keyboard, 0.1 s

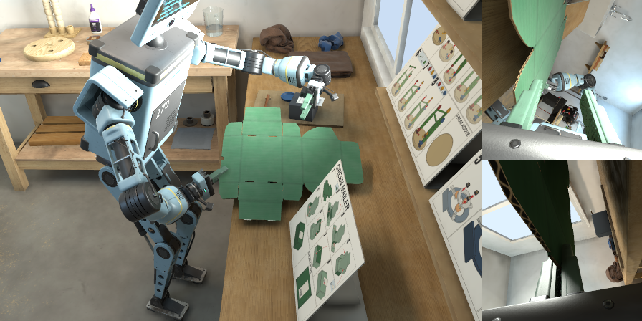R -102 1063 1427, 79 -23 57, 10 97 24, 3. L 207 949 1640, -44 32 -84, 0 -93 -36, 46. Base. Camera 1938, -2 58 81, 100 4 0

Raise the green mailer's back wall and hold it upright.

R> x3 L> d3 f15 w8 k2 j2
